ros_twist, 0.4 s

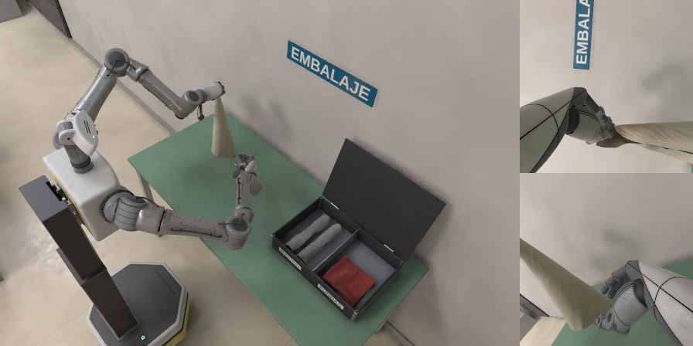R 714 -90 220, -8 95 -31, 100 8 0, 38, tips 14 24 134, 25 78 135, 7 78 135, -12 78 131. L 768 106 496, 55 61 -56, -83 42 -36, 0, tips 18 -46 135, 24 -56 136, 7 -51 136, -11 -51 132. Base. Camera -143 -1110 1603, 47 47 -75, 72 -69 2

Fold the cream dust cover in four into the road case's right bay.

right_twist: {linear: {x: 0.000, y: 0.000, z: 0.000}, angular: {x: 0.00, y: 0.00, z: 0.00}}
right_gripper: {position: 0.038}
right_thumb: {thumb_x: 0.000, thumb_y: 0.000, thumb_z: 0.000}
right_index: {index_x: 0.000, index_y: 0.000, index_z: 0.000}
right_middle: {middle_x: 0.000, middle_y: 0.000, middle_z: 0.000}
right_ring: {ring_x: 0.000, ring_y: 0.000, ring_z: 0.000}
left_twist: {linear: {x: 0.002, y: -0.002, z: 0.001}, angular: {x: -0.26, y: -0.59, z: 0.05}}
left_gripper: {position: 0.000}
left_thumb: {thumb_x: 0.000, thumb_y: 0.000, thumb_z: 0.000}
left_index: {index_x: 0.000, index_y: 0.000, index_z: 0.000}
left_middle: {middle_x: 0.000, middle_y: 0.000, middle_z: 0.000}
left_ring: {ring_x: 0.000, ring_y: 0.000, ring_z: 0.000}
cmd_vel: {linear: {x: 0.000, y: 0.000}, angular: {z: 0.000}}
